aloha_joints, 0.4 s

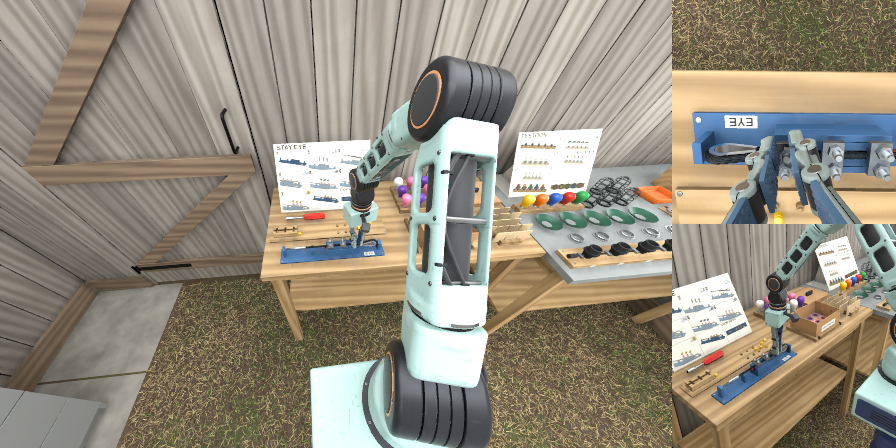R joints 15 39 17 108 -19 36 -1, 508 -11 81, 1 0 -100, -26 97 0, 13. Torso joints 439. Base. Camera -1 126 725, 68 -8 -73, -12 -99 0
[0.260, 0.676, 0.300, 1.879, -0.326, 0.621, -0.017, 0.09, 0.439, 0.000, 0.000, 0.000]

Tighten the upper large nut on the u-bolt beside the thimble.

[0.074, 0.659, 0.080, 1.872, -0.080, 0.600, 0.664, 0.06, 0.439, 0.000, 0.000, 0.000]
